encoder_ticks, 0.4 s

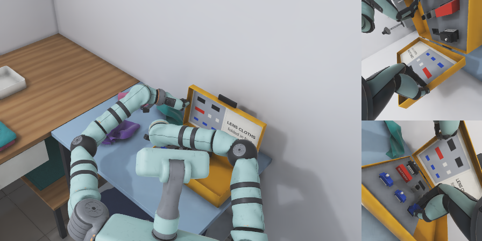R joints 142 22 -95 81 131 -124 149, 564 53 884, -6 -19 -98, 89 -45 3, 7, tips 11 28 104, 16 46 105, 3 47 105. L joints 99 55 -45 70 136 -54 -104, 767 95 982, 85 -40 -34, 43 90 0, 0, tips 13 -32 104, 14 -42 105, 5 -38 53. Torso joints 66. Base. Camera -405 -141 1910, 74 16 -65, 26 -96 6
3667,2301,969,2969,3543,637,3748,7,11,28,104,16,46,105,3,47,105,3174,2678,1531,2845,3592,1430,869,0,13,-32,104,14,-42,105,5,-38,53,66,0,0,2048

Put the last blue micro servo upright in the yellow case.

3659,2299,966,2974,3534,644,3751,0,14,48,97,16,32,99,4,42,103,3173,2679,1531,2845,3592,1430,869,0,15,-50,96,18,-22,95,6,-38,53,66,0,0,2048
